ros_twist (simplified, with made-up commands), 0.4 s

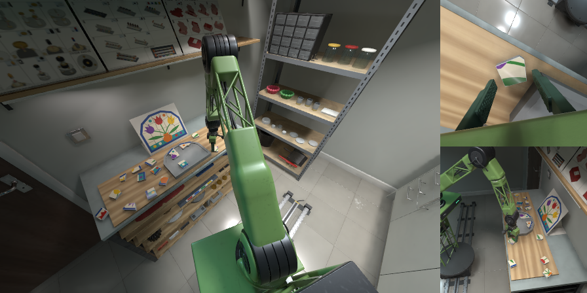R 801 -66 926, 0 0 -100, -91 41 0, 71. Base. Camera 17 167 1740, 67 -24 -70, -34 -94 0

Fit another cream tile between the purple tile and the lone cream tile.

twist: {linear: {x: 0.001, y: 0.000, z: -0.010}, angular: {x: 0.00, y: 0.00, z: 0.00}}
gripper: {position: 0.071}
cmd_vel: {linear: {x: 0.000, y: 0.000}, angular: {z: 0.000}}
